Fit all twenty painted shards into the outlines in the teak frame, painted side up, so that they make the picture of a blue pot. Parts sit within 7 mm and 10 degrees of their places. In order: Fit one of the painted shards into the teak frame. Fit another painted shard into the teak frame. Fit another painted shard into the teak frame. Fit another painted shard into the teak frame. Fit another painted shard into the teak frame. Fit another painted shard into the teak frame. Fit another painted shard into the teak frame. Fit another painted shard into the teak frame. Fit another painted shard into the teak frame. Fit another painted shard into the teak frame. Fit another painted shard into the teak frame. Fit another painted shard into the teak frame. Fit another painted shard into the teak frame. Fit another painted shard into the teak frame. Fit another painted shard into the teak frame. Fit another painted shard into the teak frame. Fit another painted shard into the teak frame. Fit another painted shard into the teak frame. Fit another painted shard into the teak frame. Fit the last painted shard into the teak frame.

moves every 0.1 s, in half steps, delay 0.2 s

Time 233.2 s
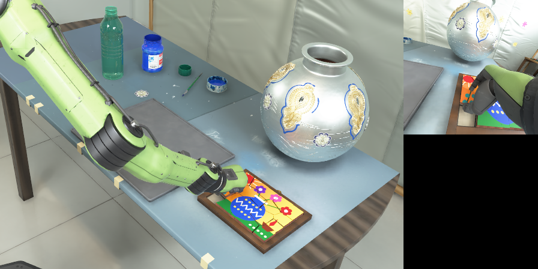C536 R534726504500591541587480545019t515523624i515571626m506544566r490542558e471641436

Rt500496500i500503500
Ri500503500
R500500500i500503500m500499504r500499503
Rm500499505r500499504
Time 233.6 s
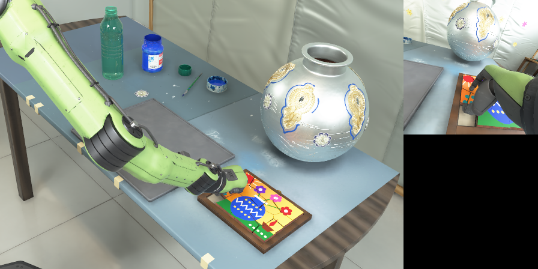C536 R534726504500591541587480545023t515520624i515573626m506544565r490542558e471641436

hold
hold
R501500499
hold
Rt499498500
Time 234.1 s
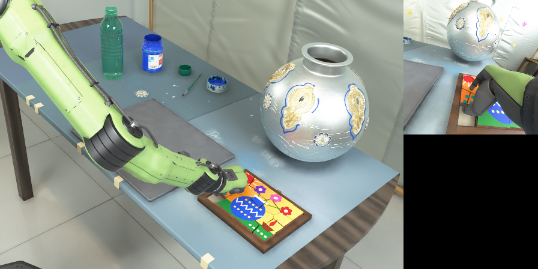C536 R534726504500591541587480545025t515519624i515576626m506543570r490541562e471641436

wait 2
R496500499
R494498497499500501500
R494496497
R496492499499500501500m500500501r500500501
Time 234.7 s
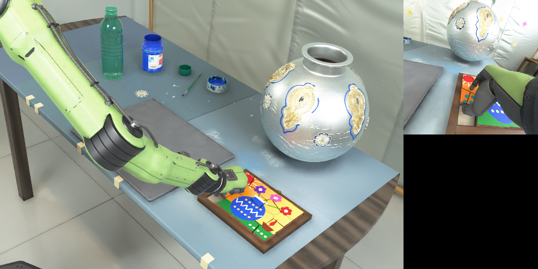C536 R534726503500591541587480545026t515519624i515576626m506543570r490541562e471641436

R497484500499500504500t500501500m500500503r500499502
R493474499494496503500t500497500i500504500m500500503r500499503
R473464499480476494500m500500503
R451460499466454486500i500503500r500500502
